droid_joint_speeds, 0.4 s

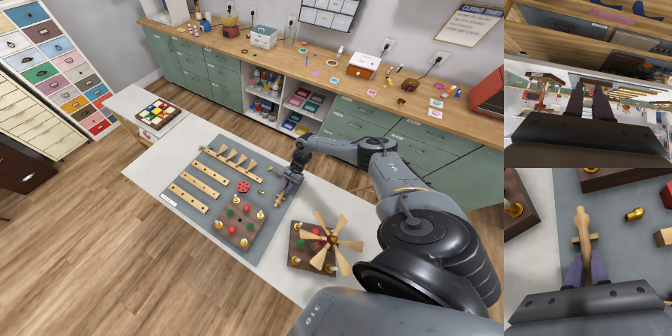R joints 34 61 -66 63 -68 26 159, 343 -418 33, -14 59 -79, 97 22 0, 17. L joints -12 91 -54 125 -5 14 27, 214 257 140, 19 -74 -64, 97 25 0, 20. Torso joints 587. Base. Camera 209 -47 864, 37 -35 -86, -69 -72 0

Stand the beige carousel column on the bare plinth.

[-0.05, 0.37, 0.18, 0.57, 0.00, -0.06, 0.02, 1.00, 0.00, 0.00, 0.00, 0.00, 0.00, 0.00, 0.00, 0.78, 0.000, 0.000, 0.000, 0.000]
